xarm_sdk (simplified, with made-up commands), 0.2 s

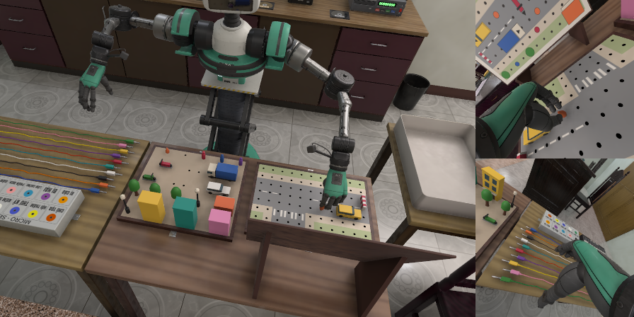R 460 -422 1024, 1 0 -100, 98 -17 1, 96, tips 15 -12 123, 21 106 124, 4 106 125, -13 107 122, -28 104 102. L 614 482 869, 0 0 -100, -100 -3 0, 9, tips 15 -34 125, 24 -58 126, 6 -58 126, -10 -41 66, -21 -39 60. Base. Camera 1331 264 1790, -67 -10 -73, -21 98 5
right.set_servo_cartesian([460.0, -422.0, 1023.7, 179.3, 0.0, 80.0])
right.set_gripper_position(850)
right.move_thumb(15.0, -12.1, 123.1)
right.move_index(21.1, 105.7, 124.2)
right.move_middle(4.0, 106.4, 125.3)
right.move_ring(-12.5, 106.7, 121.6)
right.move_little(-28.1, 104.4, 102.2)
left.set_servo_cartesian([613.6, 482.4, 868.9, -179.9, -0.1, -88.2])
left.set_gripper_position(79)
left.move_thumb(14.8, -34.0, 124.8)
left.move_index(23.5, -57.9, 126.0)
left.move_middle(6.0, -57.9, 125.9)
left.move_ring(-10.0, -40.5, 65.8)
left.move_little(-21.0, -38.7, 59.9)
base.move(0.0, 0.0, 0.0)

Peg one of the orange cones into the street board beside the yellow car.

right.set_servo_cartesian([460.0, -422.1, 1023.6, 179.3, 0.0, 80.0])
right.move_thumb(14.9, -12.0, 123.1)
right.move_index(21.1, 105.6, 124.3)
right.move_ring(-12.6, 106.7, 121.6)
right.move_little(-28.2, 104.3, 102.2)
left.set_servo_cartesian([613.6, 482.4, 868.8, -179.9, -0.1, -88.2])
left.set_gripper_position(0)
left.move_thumb(14.8, -39.4, 124.3)
left.move_index(23.5, -51.4, 125.4)
left.move_middle(6.0, -51.9, 125.4)
left.move_ring(-10.1, -40.5, 65.9)
left.move_little(-20.6, -38.8, 60.1)
